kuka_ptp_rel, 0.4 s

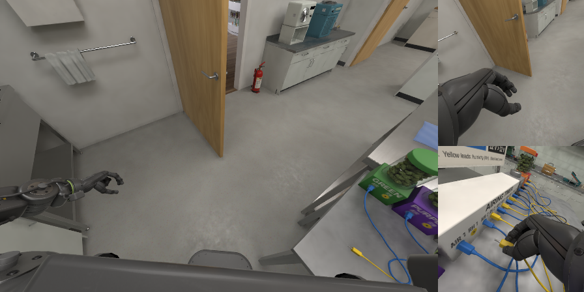R joints 93 50 140 75 33 -1 -111, 168 -772 67, 24 -28 -93, -77 -64 0, 8, tips 12 28 104, 17 49 106, 4 49 105, -9 35 47, -18 35 42. L joints 30 109 -78 122 -36 1 148, 336 400 140, 3 -37 -93, -100 -8 0, 21, tips 12 -22 105, 20 -56 106, 5 -56 105, -8 -34 56, -18 -33 50. Torso joints 842. Base. Head 4 50. Camera 129 5 658, 64 4 -77, 7 -100 0

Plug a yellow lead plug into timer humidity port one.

R: PTP_REL {A1 -4.69, A2 -0.45, A3 0.62, A4 -4.70, A5 1.45, A6 3.04, A7 1.84}
R: GRIP(0.0)
